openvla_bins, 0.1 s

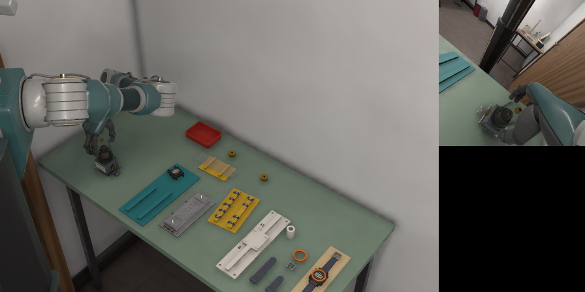R -382 -1 1980, 1 74 68, -58 55 -59, 66, tips 15 6 124, 24 87 125, 6 87 125, -10 40 66, -22 39 60. Base. Camera 2241, -2 -73 -68

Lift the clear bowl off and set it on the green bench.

128 128 128 128 159 156 175 128 128 128 128 128 128 128 128 128 128 128 128 128 128 128 128 128 128
